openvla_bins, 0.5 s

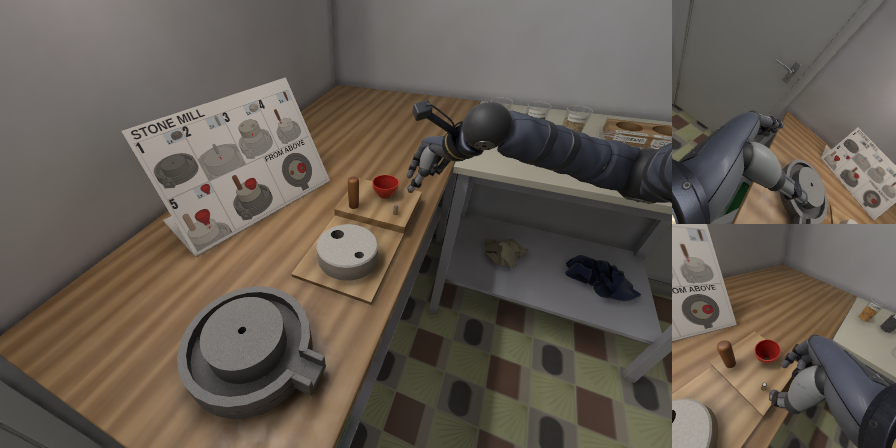R 167 -98 738, -38 67 64, 12 -65 75, 24, tips 15 19 125, 15 74 126, 6 43 75, -10 40 67, -21 39 59. L -140 206 198, -10 -38 92, 98 -21 2, 96, tips 15 12 123, 21 -106 124, 4 -106 125, -13 -107 122, -28 -104 102. Base. Camera 545, -5 -76 -65

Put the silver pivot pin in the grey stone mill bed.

128 137 138 128 134 126 65 128 128 128 128 128 128 128 128 128 128 128 128 128 128 128 128 128 128 128 128 128 255 128 128 128 128 128 128 128 128 128 128 128 128 128 128 128 128 128 128
